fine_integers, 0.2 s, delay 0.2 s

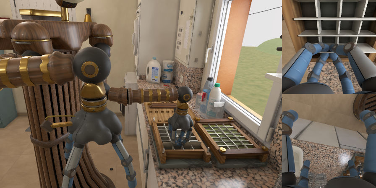R 615 -469 323, 0 0 -100, 0 100 0, 195, tips 0 -110 179, 109 0 179, 0 109 179, -109 0 179. L 707 85 97, 0 1 -100, 23 97 1, 7, tips 0 14 178, 13 1 178, -1 -13 178, -13 0 178. Base. Camera 895 -788 697, -41 84 -35, 89 45 4
61549,-46929,32309,-13,-31403,-14,19540,0,-10960,17892,10938,2,17899,1,10940,17898,-10941,2,17898,70664,8467,9717,-3668,-31152,-133,678,0,1370,17809,1310,68,17811,-55,-1268,17842,-1339,-3,17825,0,0,0

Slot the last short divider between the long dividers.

61545,-46938,32285,-12,-31412,-1,19540,0,-10956,17894,10936,2,17900,1,10936,17900,-10936,2,17900,70669,8450,7969,-3686,-31180,-142,0,0,855,17550,595,-217,17409,221,-470,17429,-548,274,17406,-4,9,-4
